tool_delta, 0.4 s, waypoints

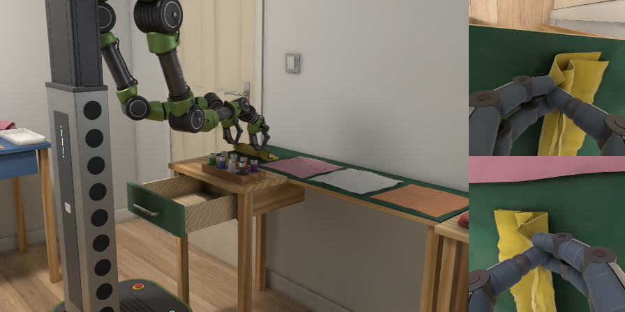R 118 504 2165, 21 96 17, -76 27 -60, 0, tips 0 -7 140, 12 -5 143, -12 1 143. L 2 504 2305, 20 96 17, 72 -27 64, 0, tips 0 9 141, 12 -2 142, -12 3 145. Base. Camera 1337, 0 24 97, 100 0 0

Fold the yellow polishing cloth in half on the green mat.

R501530509509500500500t500518490i500486491m500486492 L501469510491499500500t500481490i500512494m500520488 B501500500
